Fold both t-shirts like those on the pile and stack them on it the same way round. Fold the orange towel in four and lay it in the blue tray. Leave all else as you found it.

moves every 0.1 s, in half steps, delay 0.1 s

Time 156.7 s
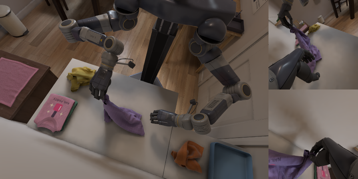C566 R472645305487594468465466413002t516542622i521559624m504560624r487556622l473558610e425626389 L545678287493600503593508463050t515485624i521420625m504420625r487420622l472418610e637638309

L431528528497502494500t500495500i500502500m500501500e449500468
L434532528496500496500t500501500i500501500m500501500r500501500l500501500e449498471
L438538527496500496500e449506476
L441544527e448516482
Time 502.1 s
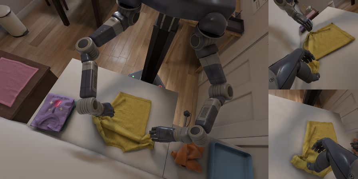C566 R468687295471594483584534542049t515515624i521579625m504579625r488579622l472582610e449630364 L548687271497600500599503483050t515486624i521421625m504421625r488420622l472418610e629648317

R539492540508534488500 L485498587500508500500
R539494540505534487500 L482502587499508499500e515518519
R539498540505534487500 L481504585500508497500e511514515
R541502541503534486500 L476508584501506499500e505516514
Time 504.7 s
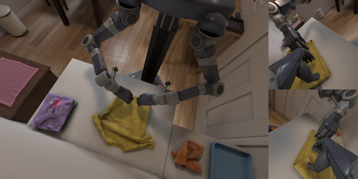C566 R498702325501600500596499471049t515515624i521579625m504579625r488579622l472582610e443660400 L533702317499600500596501471050t515486624i521421625m504421625r488420622l472418610e630663329

R500532503 L501530501
R503522506e501504504 L503522503
R505510514 L505510514e507500505
R509504527t501500500 L509502524
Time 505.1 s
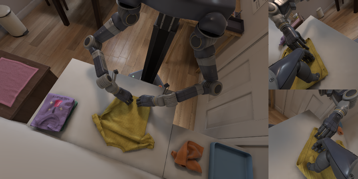C566 R499707326501600500596499470049t513514624i521579625m504579625r488579622l472582610e444661401 L533707318499600500596501471049t514485624i521421625m504421625r488420622l472418610e631664331

R511504533 L510502532
R511504533t503500500 L510502532t502501500m499500500
R513504535 L510502532
R511502536t504500501 L511502533m500499500
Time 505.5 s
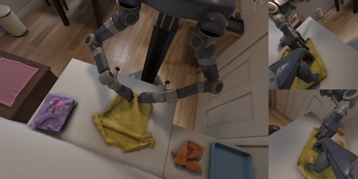C566 R501707332500600499596500470050t513514624i521579625m504579625r488579622l472582610e444663407 L535707324499600500596501471050t514486624i521421625m504421625r488420622l472418610e633665335

R511502536 L511502533
R513504535t505500501 L511502533t502500500
R513504535 L511502533
R511504536 L510502532
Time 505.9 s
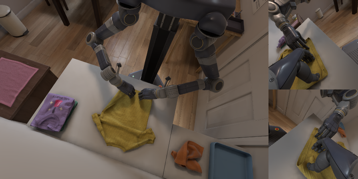C566 R503707339500600499596500471050t514514625i521579625m504579625r488579622l472582610e445665413 L537707331499600499596501471050t515486624i521421625m504420625r488420622l472418610e636667339

R511504536t504501500 L511502530
R511504533t504501500 L511502530t502500501i500499500
R508504520 L508500520
R502504509 Lt502499501
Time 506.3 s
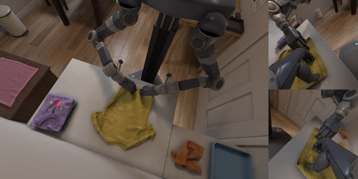C566 R505707345500600499596500471049t515514625i521579625m504579625r488579622l472582610e446666418 L539707336499600499596501471051t515486625i521420625m504420625r488420622l472418610e638667341

Lt502499500
L501502501
Li500501500
R501504504
Re496496501 Lm500501500
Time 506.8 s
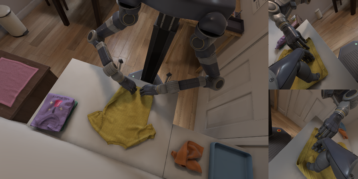C566 R505707345500600500596500471049t515515624i521579625m504579625r488579622l472582610e446666418 L539707336499600500596501471050t515486625i521421625m504420625r488420622l472418610e638667341

R504504513 L504502510
R510504526 L507502523
R513504535 L511502533
R512504537 L514502536
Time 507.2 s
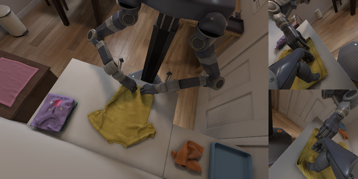C566 R506707349500600499596500471049t515515624i521579625m504579625r488579622l472582610e446665421 L540707340499600500596501471049t515486625i521421625m504421625r488420622l472418610e640667343

R514504539 L514502536
R512504537t502500500 L513502535
R512504537 L513502535t501500500
R512504537 L513502535m500499501
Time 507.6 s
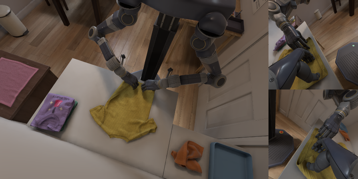C566 R509707356500600499596500471049t515514624i521579625m504579625r488579622l472582610e446665428 L543707347499600499596501471049t515485625i521421625m504421625r488420622l472418610e643666347

R512504537 L513502535
R512502537 L514502533i500499500
R510494529 L510494526
R505480514 L506482513m500499500
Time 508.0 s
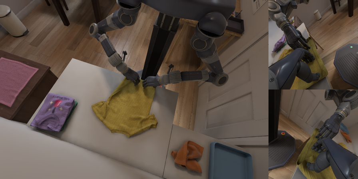C566 R511706363500600500596500471049t516514624i521579625m504579625r488579622l472582610e447664433 L545706353499600500596501471050t516485625i521420625m504420626r488420622l472418610e646665349

R491454502500504497500 L503468503t500501500
R472426493499508496500t499500500 L501458499t499501500l500499500
R453424481499514496500t498500500 L502456496r500499500
R435442467500520497500 L503456492
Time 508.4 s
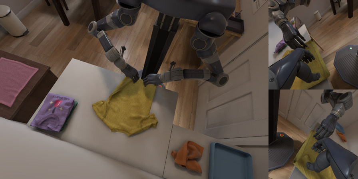C566 R506693361503600499594497465049t516515624i521579625m504579625r488579622l472582610e444661434 L545698353499600500596501471051t515486625i521420625m504420626r488420622l472417610e645665347

R424460453501522499500 L503458486500500497500t500501500i500499500e481504482
R422472444500520500500 L504460483499500493500
R423480440499518501500 L505464479498500491500t500502500i500498500m500499500r500499500l500499500
R424484437499518501500t500501500m500499500r500499500 L505468473496498490500t500501500i500499500
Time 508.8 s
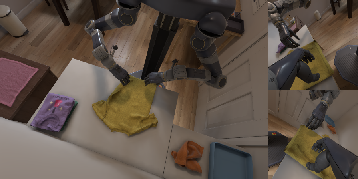C566 R489686349503600499587497451049t515515624i521579625m504579625r488579622l472582610e441658430 L546690349503600499596497471053t515487625i521419625m504419626r488419622l472417610e641665341

R427486434500518500500l500499500 L507472469496498490500t500502500i500499500m500498500r500498500l500498500
R428490433500518500500i500499500l500501500e479478459 L509474468498498491500t500501500i500499500
R431496430500520503500l500499500e481476458 L508482476499498493500
R434502428500524503500l500501500e484480455 L505494490
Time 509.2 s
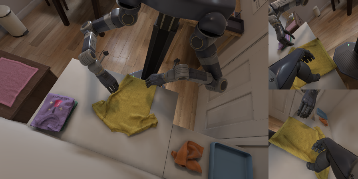C566 R473684334503600499579497439048t515515624i521578625m504578625r488579622l472582610e437653421 L548684342510599498596490472055t515488625i521418625m504418626r487417622l472415610e637662334

R435506426500524503500l501499500e488482451
R438508424500524503500i500499500m500499500r500499500l500501500e491484446 L501500501
R441514424501522504500t500503500i500498500l500498500e494484443
R443520422503522503500t500501500i500499500e497486440
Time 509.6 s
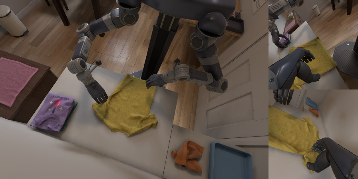C566 R459687317501600500567499426046t516516624i521577625m504577625r488578622l472581610e435649410 L548684342510599497596490473056t515488625i521418625m504418626r487417622l472415610e637661333

R460514442500518503500e499488455
R484506477e501496480
R499500499
hold
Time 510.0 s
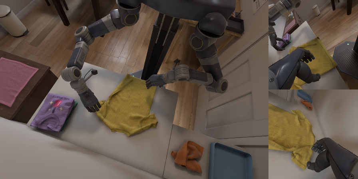C566 R454689309500600500561500421045t516516624i521577625m504577625r488578622l472580610e435648404 L548684342510599497596490472056t515488625i521418625m504418626r487417622l472415610e637661333

R503498503500500500500
R501500501
hold
L501500499
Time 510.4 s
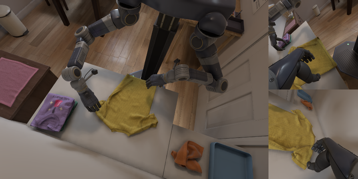C566 R454689309500600500561500421045t516516624i521577625m504577625r488578622l472580610e435648404 L548684342510599498596490473056t515488625i521418625m504418626r487417622l472415610e637661333

hold
hold
R500502500
R497520494500496500500
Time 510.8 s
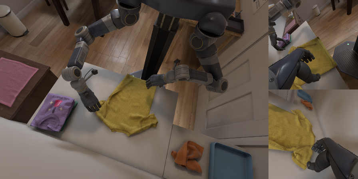C566 R454689309500600500561500421045t516516624i521577625m504577625r488578622l472580610e435648404 L548684342510599498596490473056t515488625i521418625m504418626r487417622l472415610e637661333

R496540487500492500500
R498550486500492500500 L501500501
R498552489500492500500
R499550493499494501500
